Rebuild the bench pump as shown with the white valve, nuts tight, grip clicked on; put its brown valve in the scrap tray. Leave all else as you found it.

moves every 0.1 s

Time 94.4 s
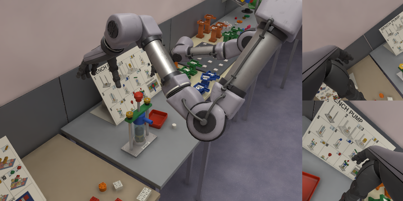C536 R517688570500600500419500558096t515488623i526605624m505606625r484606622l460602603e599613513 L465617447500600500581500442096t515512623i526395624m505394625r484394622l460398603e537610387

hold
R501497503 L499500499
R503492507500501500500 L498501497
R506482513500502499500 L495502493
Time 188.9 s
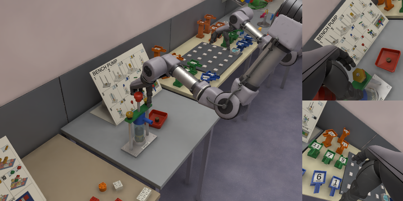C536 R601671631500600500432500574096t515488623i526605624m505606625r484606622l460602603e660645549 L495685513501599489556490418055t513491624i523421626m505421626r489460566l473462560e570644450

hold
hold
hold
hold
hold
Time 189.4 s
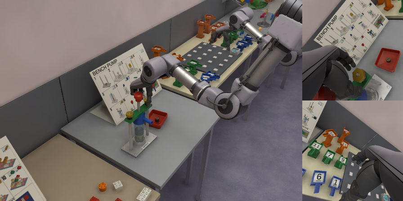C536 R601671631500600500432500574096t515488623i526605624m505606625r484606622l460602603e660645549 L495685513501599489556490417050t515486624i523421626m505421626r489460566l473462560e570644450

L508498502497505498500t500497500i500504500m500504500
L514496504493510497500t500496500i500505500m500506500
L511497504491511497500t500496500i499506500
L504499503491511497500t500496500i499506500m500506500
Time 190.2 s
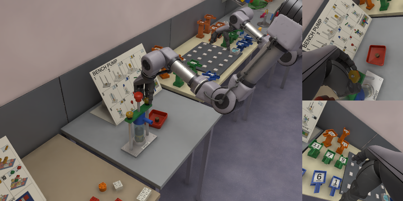C536 R601671631500600500432500574096t515488623i526605624m505606625r484606622l460602603e660645549 L499683514504597476539477411030t515478624i522433626m505432626r489460566l473462560e569643457

Lt500496500i500502499m500501499
Lt500496500i500501499
Lt500495500m500499499
Lt501483495i499512497m500512496r500500499l500500499
Lt504466486i498522493m500521491r500500497l500500497
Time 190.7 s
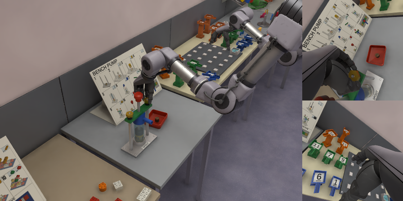C536 R601671631500600500432500574096t515488623i526605624m505606625r484606622l460602603e660645549 L499684514504597476540477411025t515474624i522434625m505433625r489460566l473462560e569643457

Lt504462483i498524491m500523490
L500499500500501500500r500500497
L500499499499508500500t504461481i498523491m500522490r500500497l500500498
L500500499499516500500t505457477i498525490m500524488l500500498
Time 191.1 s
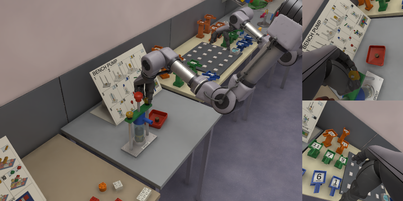C536 R601671631500600500432500574096t515488623i526605624m505606625r484606622l460602603e660645549 L499684514503597476535477409021t516472624i522436625m505435625r489460562l473462556e569643457

L500500499500519500500t505455475i498526489m500525487r500500497l500500498
L501500499500520500500t503455475r500500497l500500498
L501500500499520500500i498527488l500499498
L501500500499520499500t500456476r500499497l500499498
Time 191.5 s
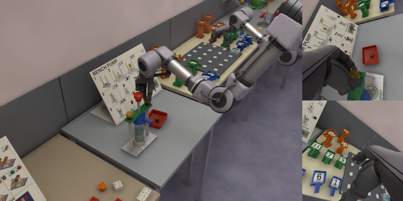C536 R601671631500600500432500574096t515488623i526605624m505606625r484606622l460602603e660645549 L499684514495597476509477403020t520472624i522436625m505436625r489460559l473462554e566641456

L501500500500515499500
L501500500500510500500m500523488l500499498
L501500500499508500500t499456475r500499499
L500500500500499500500
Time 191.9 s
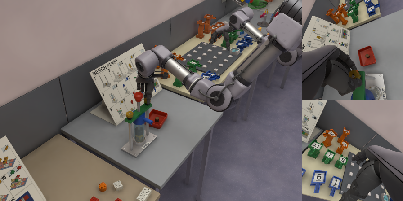C536 R601671631500600500432500574096t515488623i526605624m505606625r484606622l460602603e660645549 L499684514491597477492477403020t520472624i522436625m505436625r488459557l472460552e564640457

hold
Lt498456475r500499499l500499499
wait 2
L500499500t498462483i498521492m500519491
L500498500t498485495i499508497m500508497
Lt500501500i500499500m500501500
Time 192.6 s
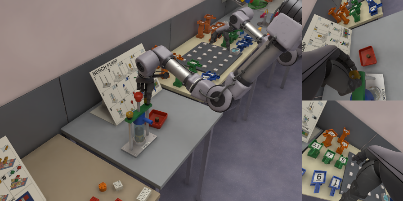C536 R601671631500600500432500574096t515488623i526605624m505606625r484606622l460602603e660645549 L499684514492597478497477403021t519472624i522436625m505436625r488457555l472459550e564641456

Lm500499500
hold
Lt499500500i500500499m500500499
L500499500t499502499i500498499m500498499
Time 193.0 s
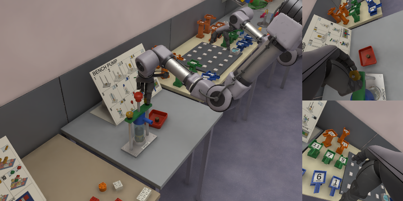C536 R601671631500600500432500574096t515488623i526605624m505606625r484606622l460602603e660645549 L499683514492597478496477403026t520475624i522434625m505433625r488457555l472459550e564640456

L500495500t498506500i501494500m500494499r500501503l500501503
L500489500t496509500i501490500m500489499r500501505l501503505
L504482503t496510501i501489501m500488500r500500507l501502506
L509478507t497510500i501489500m500489500r500501506l500502505
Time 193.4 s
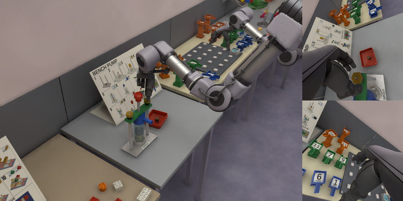C536 R601671631500600500432500574096t515488623i526605624m505606625r484606622l460602603e660645549 L500677515492597478496477403047t516484624i523423625m505422625r488458561l473462556e564640456

L519475514t499508500i501491500m500492500r500501505l500500504
L529474519m500495501r500502504
L532475521l500500502
L528480519t500501500
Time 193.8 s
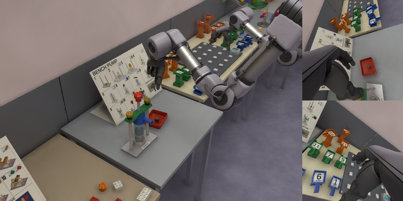C536 R601671631500600500432500574096t515488623i526605624m505606625r484606622l460602603e660645549 L512667523491597478496477403060t516490624i524416625m505415626r489460566l473462559e569643462

L520485513
L513491508
L506496503
hold
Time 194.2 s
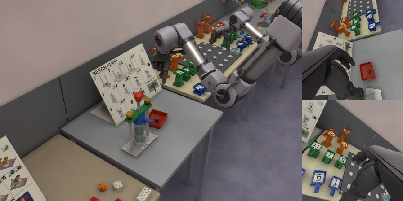C536 R601671631500600500432500574096t515488623i526605624m505606625r484606622l460602603e660645549 L517663526492597478496477403060t515491624i524416625m505415626r489460566l473462560e573644468

L500500500
hold
hold
hold
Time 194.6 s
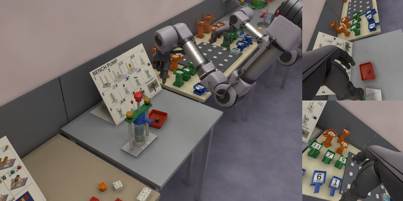C536 R601671631500600500432500574096t515488623i526605624m505606625r484606622l460602603e660645549 L517663526492597477496477403060t515491624i524416625m505415626r489460566l473462560e573644468

hold
hold
hold
hold
